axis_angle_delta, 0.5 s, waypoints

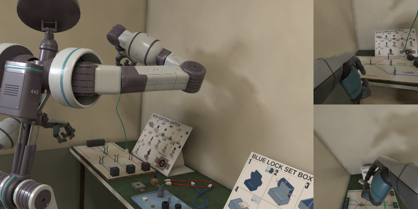R 583 -56 1364, 34 58 -74, 70 -69 -21, 0, tips 24 44 133, 27 72 136, 9 56 78. L 462 222 921, 10 -50 -86, -97 14 -19, 9, tips 24 -37 133, 26 -80 135, 8 -54 93. Base. Camera -975 -980 1481, 90 41 -17, 42 -91 6

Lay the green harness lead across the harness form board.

right position: 3.3 2.4 -8.3; rotation: -0.58 0.04 -0.81 1.7; gripper: 0.0; thumb: 0.2 0.8 -0.4; index: 0.1 -0.8 -0.5; middle: 0.0 0.1 0.0
left position: 0.0 0.0 0.0; thumb: 0.0 0.0 0.0; index: 0.0 0.0 0.0; middle: 0.0 0.0 0.0
base: 0.0 0.0 0.0
